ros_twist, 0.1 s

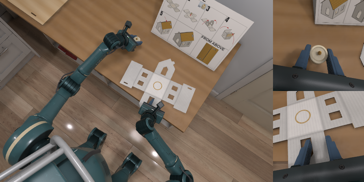R 493 -77 799, 70 10 -71, 12 -99 -2, 33. L 716 191 849, 69 -20 -70, -28 -96 0, 36. Base. Camera 251 -123 1765, 24 16 -96, 56 -83 0

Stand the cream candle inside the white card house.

right_twist: {linear: {x: -0.059, y: 0.029, z: -0.004}, angular: {x: 0.01, y: -0.02, z: -0.06}}
right_gripper: {position: 0.029}
left_twist: {linear: {x: -0.001, y: -0.007, z: 0.002}, angular: {x: 0.00, y: 0.00, z: 0.00}}
left_gripper: {position: 0.026}
cmd_vel: {linear: {x: 0.000, y: 0.000}, angular: {z: 0.00}}
